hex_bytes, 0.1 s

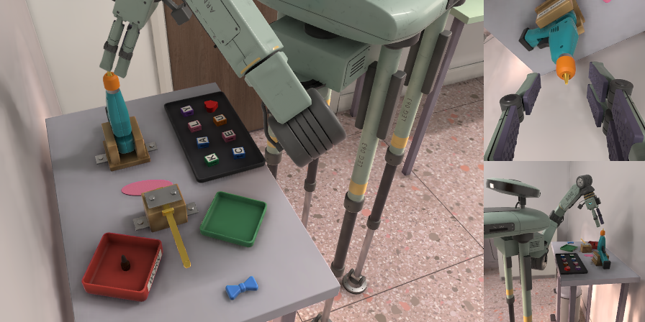R -209 439 728, -41 91 4, -15 -2 -99, 52. Base. Camera 1696, 0 69 72, 100 -1 0

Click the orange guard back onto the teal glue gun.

8597E57CF7C17557AF436800800800
